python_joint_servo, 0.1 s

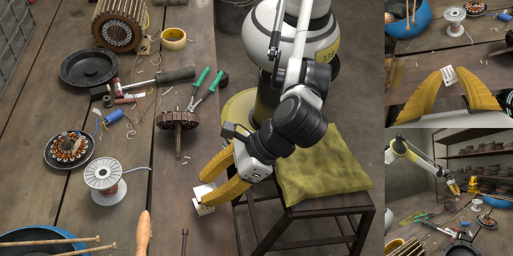R joints 59 54 124 -36 79 75, 285 -713 831, -39 -46 -80, -76 64 0, 35. Torso joints 15. Camera 570 -1017 1526, -47 44 -76, 69 72 -1
arm.servo_j([1.029, 0.947, 2.163, -0.625, 1.372, 1.306])
arm.gripper.move(0.035)
torso.move(0.015)

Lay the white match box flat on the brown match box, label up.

arm.servo_j([1.032, 0.954, 2.173, -0.623, 1.371, 1.303])
arm.gripper.move(0.032)
